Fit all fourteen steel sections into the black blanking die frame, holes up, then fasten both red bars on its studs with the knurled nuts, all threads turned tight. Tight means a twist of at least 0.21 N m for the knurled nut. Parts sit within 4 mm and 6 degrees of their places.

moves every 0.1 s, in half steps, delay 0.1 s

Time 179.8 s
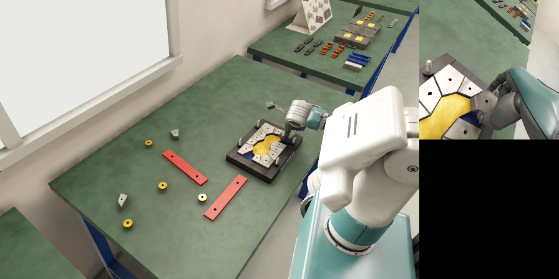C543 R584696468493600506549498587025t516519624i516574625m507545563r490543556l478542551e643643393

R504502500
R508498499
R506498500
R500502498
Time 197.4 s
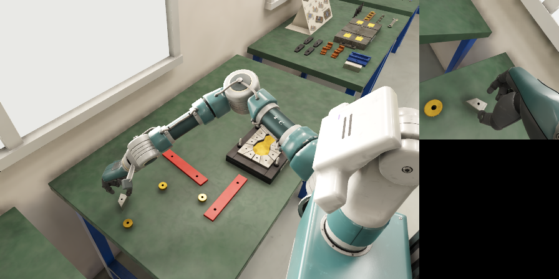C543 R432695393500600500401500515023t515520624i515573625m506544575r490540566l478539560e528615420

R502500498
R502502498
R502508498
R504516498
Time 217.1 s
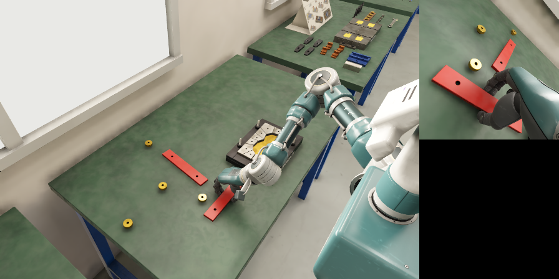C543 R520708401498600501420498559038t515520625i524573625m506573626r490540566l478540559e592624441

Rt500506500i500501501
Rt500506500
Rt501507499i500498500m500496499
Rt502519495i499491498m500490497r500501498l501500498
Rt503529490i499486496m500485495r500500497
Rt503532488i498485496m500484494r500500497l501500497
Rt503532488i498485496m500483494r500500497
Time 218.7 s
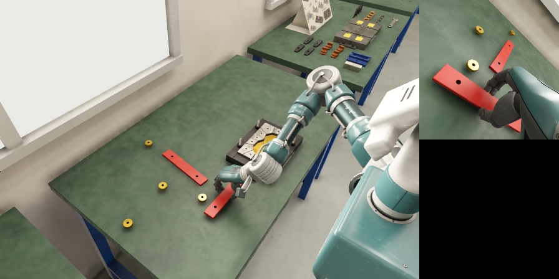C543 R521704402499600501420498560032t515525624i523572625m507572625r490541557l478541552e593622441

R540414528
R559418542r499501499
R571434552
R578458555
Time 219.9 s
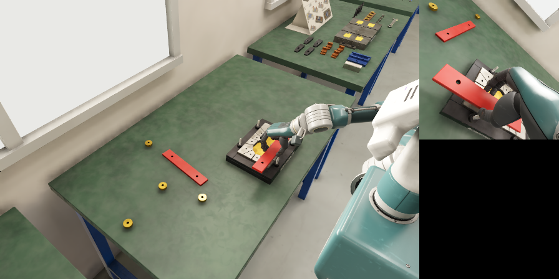C543 R563685434498600501420498559032t515525624i523572625m507572625r490542556l478542551e665629420

R569498550e550530435
R553498539
R534500524
R519500511
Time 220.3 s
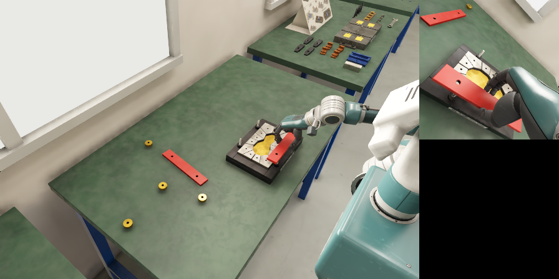C543 R576685444498600501420497559032t515525624i523572625m507572625r490542556l478542551e675635407

hold
hold
hold
R500494498
R500496498502500498500
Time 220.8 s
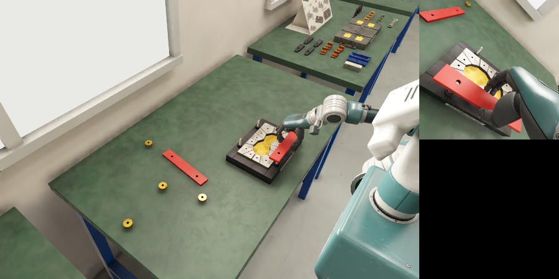C543 R578685445498600501420498559032t515525624i523572625m507572625r490542556l478542551e677636405

R500500494508500494500i499486497m498483494r500501500
R499504488511500491500
R501506488510502493500
R501506492
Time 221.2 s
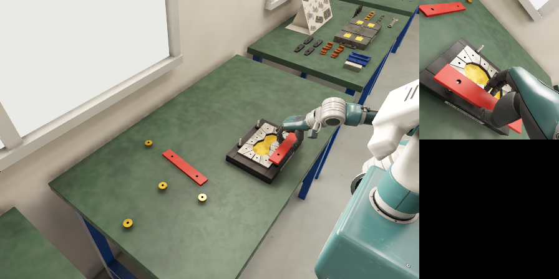C543 R578687445502600506420498559032t515525624i524573625m505572625r490543556l478542551e676635406

R502502496502500498500
R500498496
R498496496
R496496498
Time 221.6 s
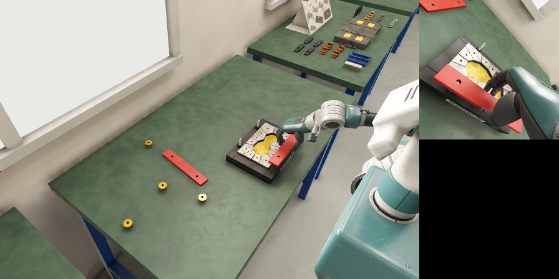C543 R578688444503600507420498560032t515525624i524573625m505572625r490543556l478542551e676635406

R500496500500500502500
R504498500
R504500498496504504500
R502500496494504504500
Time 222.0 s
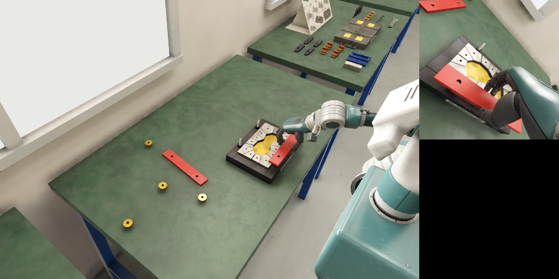C543 R578688445502600507420498560032t515525624i524573625m505572625r490543556l478542551e676635405

R498500498494498504500
R496498500498494502500
R498500500
R500500496498502502500t501531489e504508494
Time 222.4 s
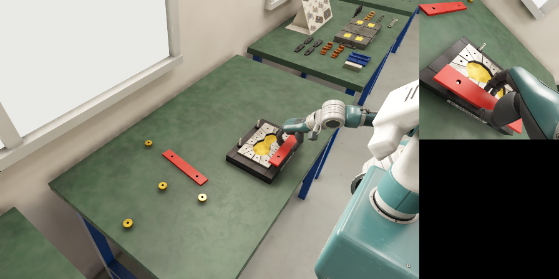C543 R578689445500600504419498559032t515525624i524573625m505572625r490543556l478542551e677635405

R502500496
hold
hold
hold
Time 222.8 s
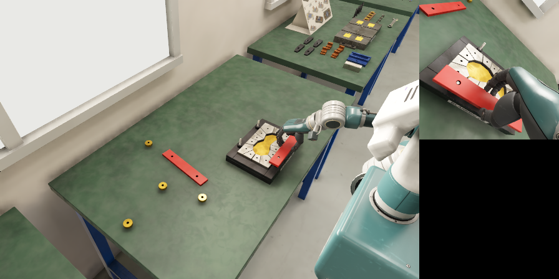C543 R578690445499600503420498560032t514525624i524572625m505572625r490543556l478542551e677636404

R500502496
R500508496
R500512496500500502500
R500514496
R500514498500500502500
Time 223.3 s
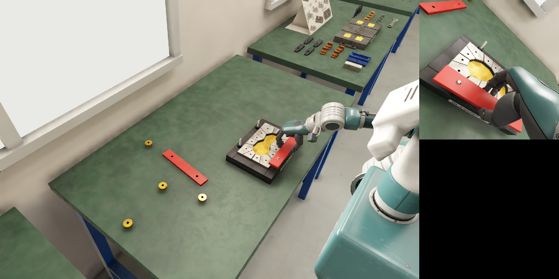C543 R578692445499600503420497560032t514525624i524572625m505572625r490543556l478542551e677635405

R500510498
R500506496500500502500
R500508496t502524493i499489498m500487496
Rt501508499i500496500m500495499
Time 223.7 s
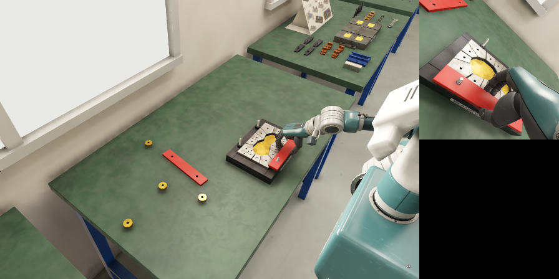C543 R578695445497600502420497560032t514525624i524572625m505572625r490543556l478542551e677635405

Rt500499500i500501500m500501500
Rt500499500
Rt500499500i500502500m500502500
Rt500498500i500502500m500502500
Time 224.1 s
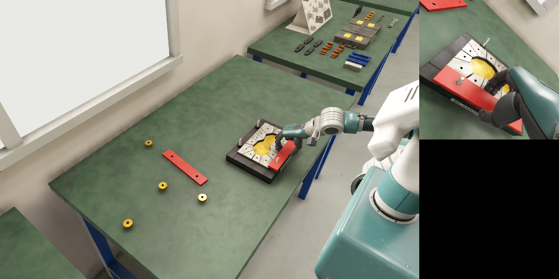C543 R578696445497600502420496560036t514523625i524574626m505574626r490543556l478542551e677635405

Rt500494500i500505500m500505500r500499501l500499501
Rt501493500i500505500r500500503
Ri500502500m501502500r500499504l500499504
Rt501498500i500499500m501499500r500498507
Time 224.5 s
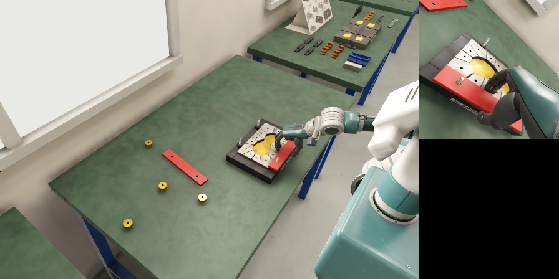C543 R578696445497600502420496560047t515517625i524579626m505579626r490542558l478541552e677635404

Ri500498500l501499506
Rr500499505l501500503
Rr500500502
Rr500500501l500500502
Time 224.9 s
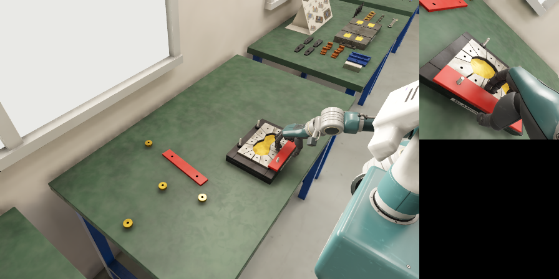C543 R578696445497600502420496560047t515516625i524578626m506578626r490540565l478540557e677635404

Rr500500501l500499502
R498498498
R498488498
R498476498500498500500t500498500i500502500m500502500
R490462497500496500500t500497500i500503500m500503500e500504500
R478454493500490500500
